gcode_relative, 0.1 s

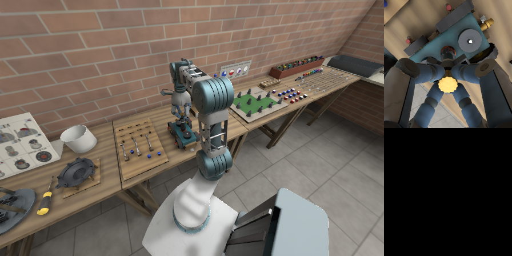R 378 -344 1060, 0 0 -100, -31 -95 0, 21, tips 0 -20 157, 20 0 158, 0 20 157, -20 0 158. Base. Head -54 46. Camera -13 97 1558, 40 -56 -72, -81 -59 0

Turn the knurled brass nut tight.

G91 G1 X0.0 Y0.0 Z0.0 A0.0 B0.0 C-12.3 S6.4
